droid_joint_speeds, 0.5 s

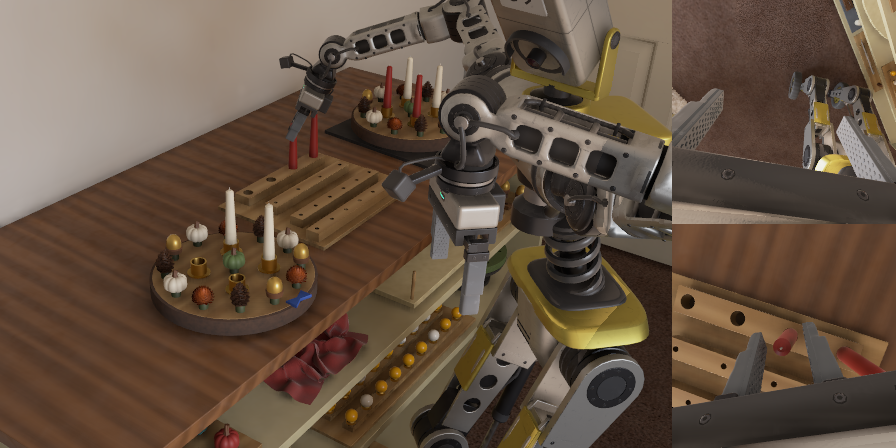R joints 52 103 -75 85 -77 44 -5, 349 -644 119, 41 -11 -91, -26 -97 0, 36. L joints 7 115 19 119 125 -99 35, 296 341 356, 0 0 -100, 0 -100 0, 110. Torso joints 423. Base. Camera 608 1184 914, -17 -86 -49, -98 18 3

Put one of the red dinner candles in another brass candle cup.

[-0.03, -0.04, -0.05, -0.02, 0.01, -0.08, 0.00, 0.67, 0.00, 0.00, 0.00, 0.00, 0.00, 0.00, 0.00, 0.00, 0.000, 0.000, 0.000, 0.000]
